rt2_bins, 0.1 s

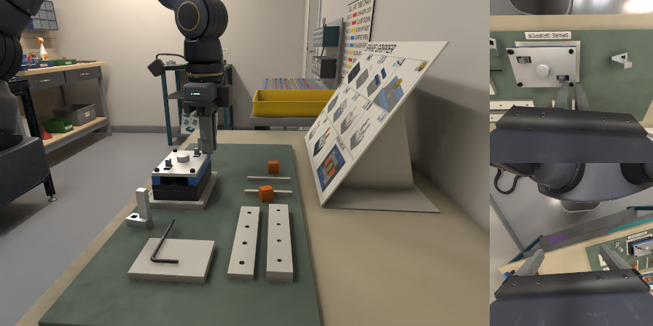R 274 -121 320, 0 0 -100, 0 100 0, 110. L 449 315 83, 0 0 -100, -13 99 0, 13. Base. Camera 693 -208 266, -29 89 -36, 95 31 -1

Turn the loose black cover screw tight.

0 128 128 128 128 128 128 0 127 129 128 128 128 171 225 128 128 128
